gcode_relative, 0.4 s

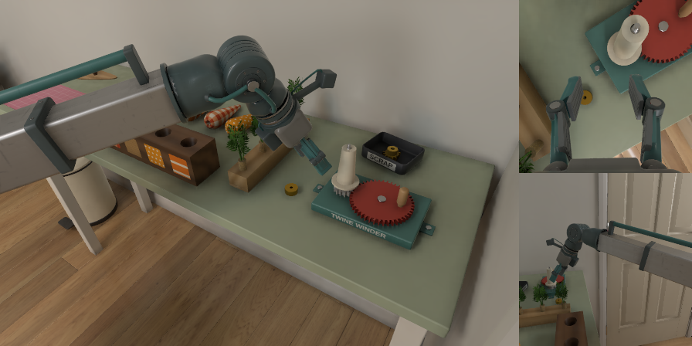R 676 -568 107, 44 -26 -86, -51 -86 0, 54. Base. Camera 208 -781 492, 63 45 -63, 53 -84 -7

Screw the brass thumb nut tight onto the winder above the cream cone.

G91 G1 X1.0 Y22.8 Z-14.0 A7.7 B13.1 C3.0 S56.5
